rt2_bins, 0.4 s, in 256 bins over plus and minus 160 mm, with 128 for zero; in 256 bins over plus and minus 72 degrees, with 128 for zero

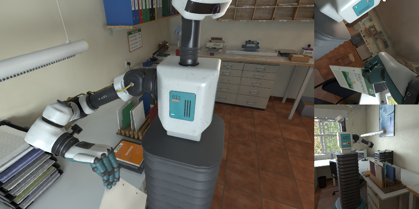R 316 -128 444, 22 53 -82, -35 83 44, 0, tips 16 40 123, 21 54 126, 4 52 125, -13 47 122, -26 53 107. Base. Camera 559 107 864, -80 -31 -51, -34 94 -4

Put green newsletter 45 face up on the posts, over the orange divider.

0 115 93 134 102 137 126 255 128 128 128 128 128 128 128 128 128 128 128 128 128 128 128 128 128 128
